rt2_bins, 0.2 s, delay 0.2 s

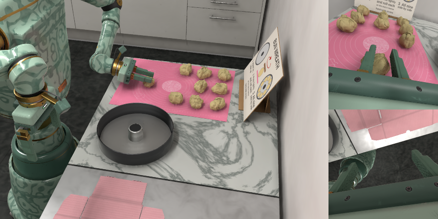R 342 -418 308, 0 0 -100, 0 -100 0, 110. L 402 245 47, 97 9 -22, 9 -100 0, 30. Base. Camera 794 -999 964, -20 74 -64, 97 26 0

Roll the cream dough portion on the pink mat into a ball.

0 128 128 128 128 128 128 0 142 144 127 128 128 128 186 128 128 128
